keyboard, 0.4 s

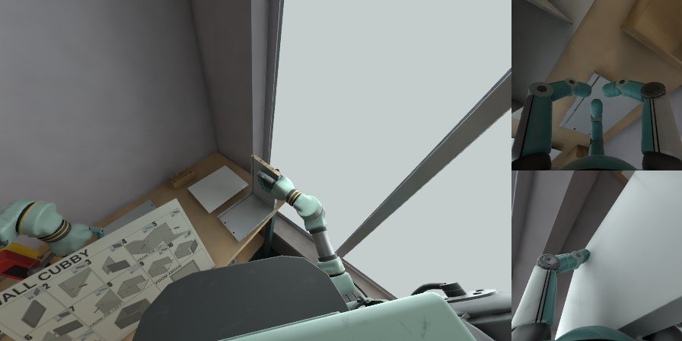R 22 506 474, -69 0 72, -72 5 -69, 7, tips 0 -19 146, 3 7 142, -6 6 144. L -549 613 205, 0 100 0, -94 -1 -33, 18, tips 0 17 132, 15 -8 133, -15 -9 133. Base. Head -10 46. Camera 1500, 0 72 70, 100 0 0

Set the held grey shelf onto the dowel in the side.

R> f1 z42 L> d2 r2 w4 i1 x1 thumb 0 -2 0 index -2 1 0 middle 2 1 0
